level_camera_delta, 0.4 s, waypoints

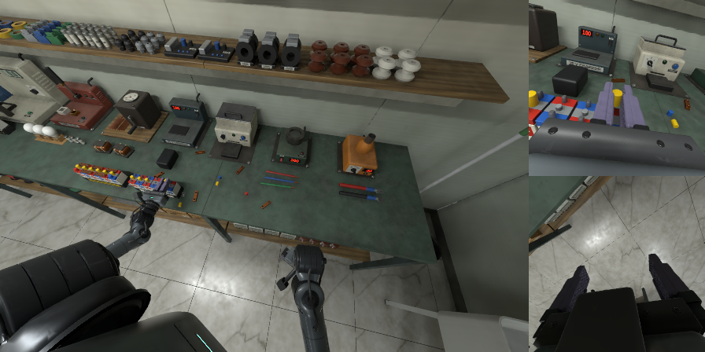R 116 726 46, 0 100 0, 80 0 -60, 94. L -491 767 421, 16 9 98, 99 -1 -16, 15. Base. Camera 1793, 0 86 51, 100 0 0

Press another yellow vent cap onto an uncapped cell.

R501500500500500500500 L499520498503505502485 B500500500
